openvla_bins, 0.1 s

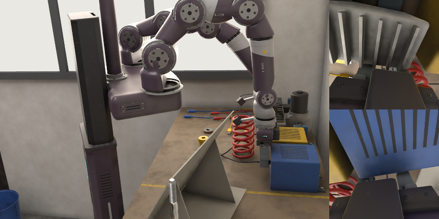R 328 166 1248, 8 94 34, -24 35 -90, 44. L 378 88 1452, 6 93 35, -24 36 -90, 38. Base. Camera 1450, -7 -94 -35

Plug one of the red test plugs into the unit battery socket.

128 126 128 128 128 128 118 127 125 127 128 128 128 104 128 128 128
